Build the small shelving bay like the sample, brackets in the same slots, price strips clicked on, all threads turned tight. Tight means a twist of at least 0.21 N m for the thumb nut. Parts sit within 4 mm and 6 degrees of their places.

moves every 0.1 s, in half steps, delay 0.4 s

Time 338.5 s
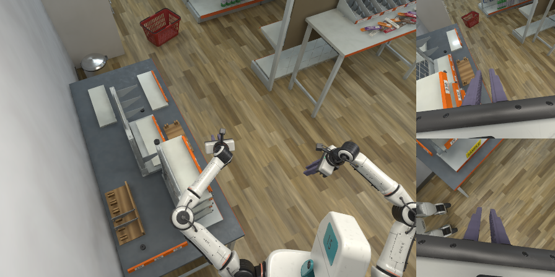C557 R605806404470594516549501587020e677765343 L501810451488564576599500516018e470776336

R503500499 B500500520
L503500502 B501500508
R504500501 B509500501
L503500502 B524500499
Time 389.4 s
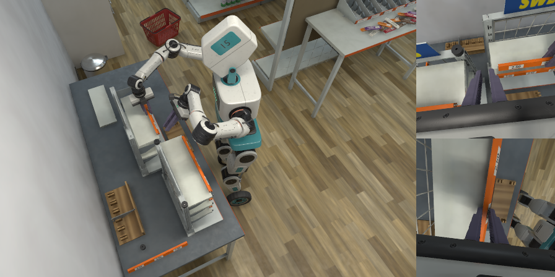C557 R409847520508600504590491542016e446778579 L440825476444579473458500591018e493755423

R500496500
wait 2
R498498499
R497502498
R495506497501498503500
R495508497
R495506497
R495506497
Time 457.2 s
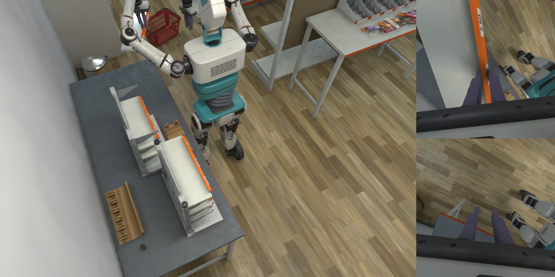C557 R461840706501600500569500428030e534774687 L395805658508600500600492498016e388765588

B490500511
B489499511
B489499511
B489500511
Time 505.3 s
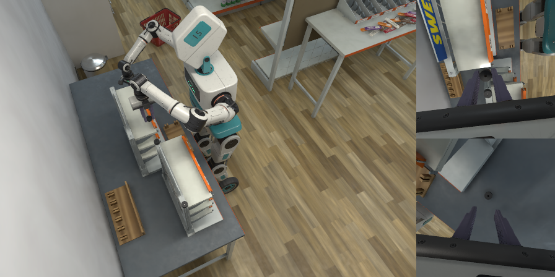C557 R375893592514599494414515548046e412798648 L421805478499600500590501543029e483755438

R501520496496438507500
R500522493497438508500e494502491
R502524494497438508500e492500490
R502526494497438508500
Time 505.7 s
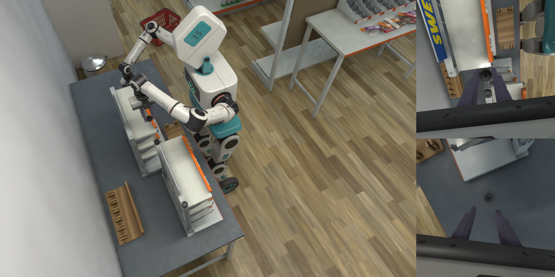C557 R374897591512599495401512502046e411799647 L421805478499600500590500543029e483755438

R504532491499438509500
R504536491499438509500
R503540488500442507500
R503544488501450506500
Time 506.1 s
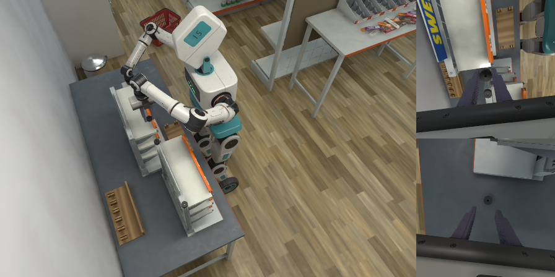C557 R374902590508600497411506456046e409800645 L421805477499600500590500543029e483755438

R503542492501462506500
R501534496499474504500e497522493
R501520498501488503500
hold
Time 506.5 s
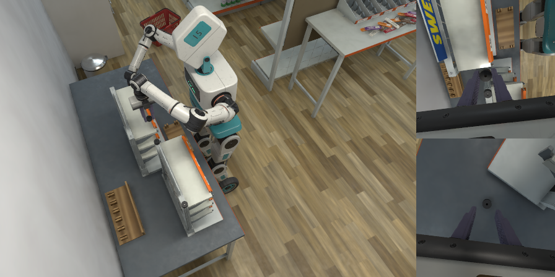C557 R375909588503600499440501420046e408803643 L421805478499600500590501543029e483755438

hold
hold
R499524502
R499548502
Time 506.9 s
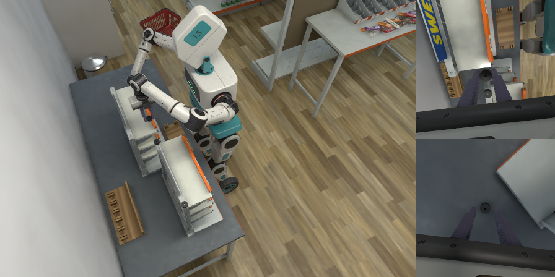C557 R375917587500600500458500409046e406806640 L421805478499600500590501543029e483755438

R501548503
R499532502
R500516500
hold
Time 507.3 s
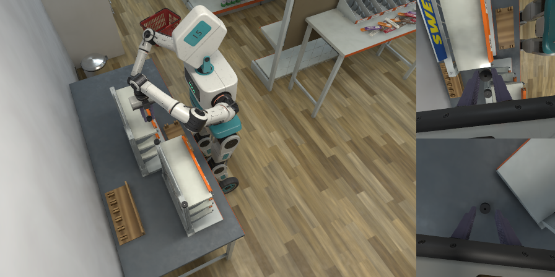C557 R375919587500600500458500409046e406807639 L421805478499600500590501543029e483755438

hold
R500500500500500500460
R500500500500500500460
R500500500500500500460
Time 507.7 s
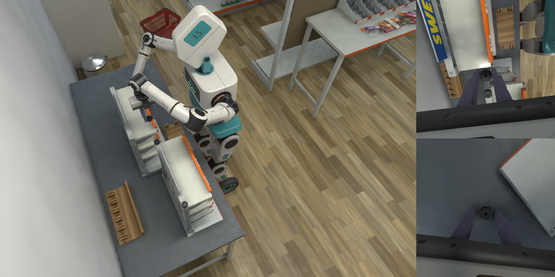C557 R375927587500600500458500409046e404811637 L421805478499600500590501543029e483755438

hold
R500500500500500500471
hold
hold
hold
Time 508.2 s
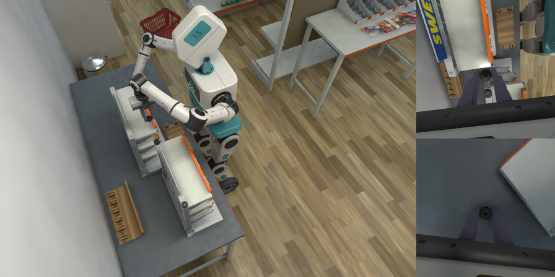C557 R375927587500600500458500409029e404811637 L421805478499600500590500543029e483755438

R500480500 L469502489500482500500
R498458499 L440504479499462502500
R495438497499498497500 L431498473499448502500
R493424496499494497500 L438486470498440503500
R488412492501492496500 L449482468496438502500
R482408490499490494500e501466506 L456482468496436502500
R474408485499488494500 L462486470498436503500
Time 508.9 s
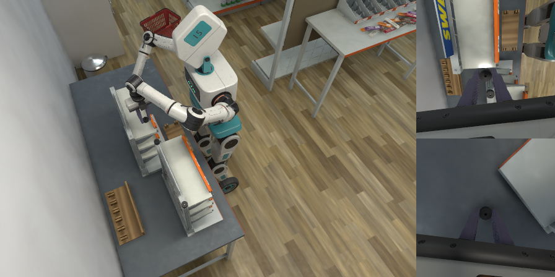C557 R375922587499600500458500409028e405809639 L415806475500600500584500555029e479755441

R470410484499490494500 L468488472498436503500
R467410480499490494500 L475490473498436503500
R464412478499488494500 L478492476498438503500
R463414475501488496500 L482496476499438502500
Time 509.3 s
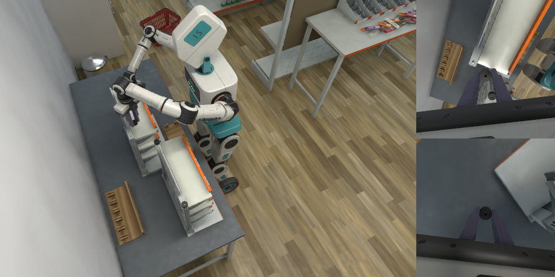C557 R373906586502600500462500407028e407802642 L404803469500600498555502584029e473755449

R462414474499488497500e483468467 L486500478499436502500
R460414473499488497500e482468462 L488502482501436503500
R460414470499490497500e481472456 L490504483501438503500
R460416466498490499500e482470452 L492508487501438503500
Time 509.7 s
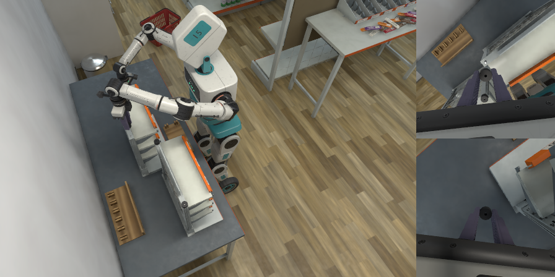C557 R366886582506600499470500405028e406796639 L398800463499600497508503600029e469755454

R460418466500488500500e482468447 L492512490499436502500e500500507
R461418464500488500500e484468441 L494514494501436503500e501496503
R462420463499488502500 L496516499501436503500
R465420459499488502500 L498520503501436503500
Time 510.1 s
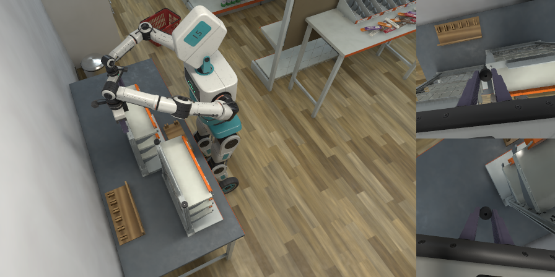C557 R357864575509600498480500402028e401790631 L394800458499600496455503589029e466756456

R468418454501488503500 L498522506502438504500
R473418451501486506500 L501524513503438502500
R481420449500486507500 L502526518503436502500
R493430449500488507500 L499530526503436502500
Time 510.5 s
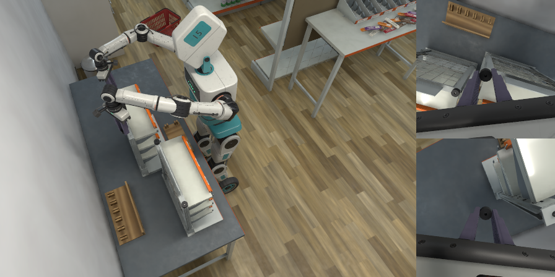C557 R348846567509600498489499401028e398783618 L393804457499600496418502558029e466756457

R506440448500488507500 L500532532504436501500
R520456456502490508500 L502532533503442499500
R532474466502492508500 L502530533503450499500
R535492480499494504500 L502522526503460499500
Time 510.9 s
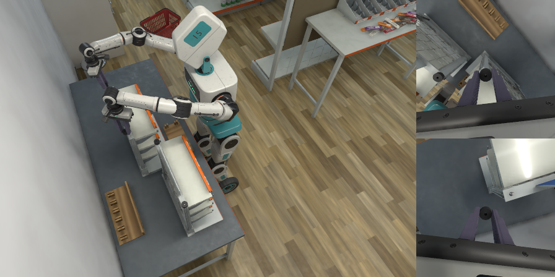C557 R342828557507600499499499400028e397776601 L393809460499600497401499513029e467756455

R530504491499496502500 L503516514502472501500
R518506495 L501510506502486501500
hold
hold
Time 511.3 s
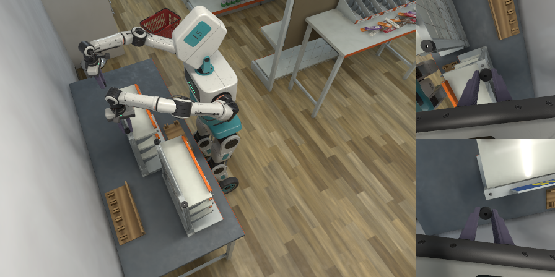C557 R346818547501600501507501400028e399771596 L393816467499600499405499470029e467755456

hold
hold
hold
R502502501 L502500497
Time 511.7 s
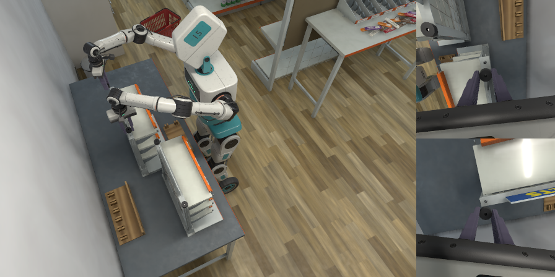C557 R351818545500600500509500400028e399770600 L393818469499600500409499457029e468755455

R506502502 L503502492
R511502502 L504502491
R511502502 L504504491
R511504502 L504504491e502506489
R509504501e502494511 L504502491e501508488
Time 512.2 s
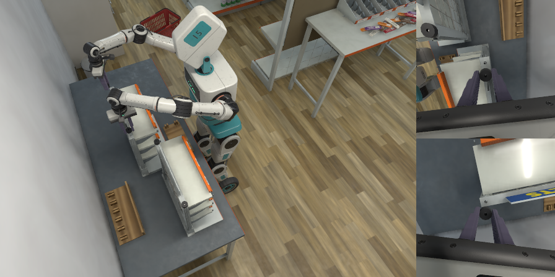C557 R351819546500600500509500400028e399771600 L394818468499600500409499458029e468755455

R509502501 L504502491498498499500
R511502502 L505504489
R511504502 L505504489
R511504502 L504504491
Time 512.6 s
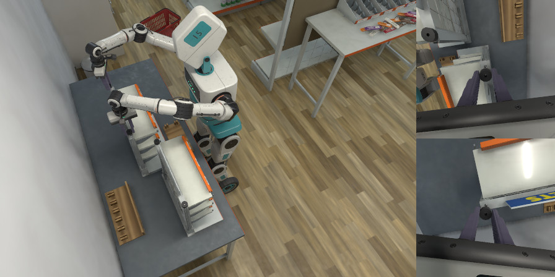C557 R353820546500600500509500400028e399771602 L394819466499600500409499458029e469755453

R509506501 L503506492
R504508501 L503508495
R502512501 L502510497
R500512500 L499512497
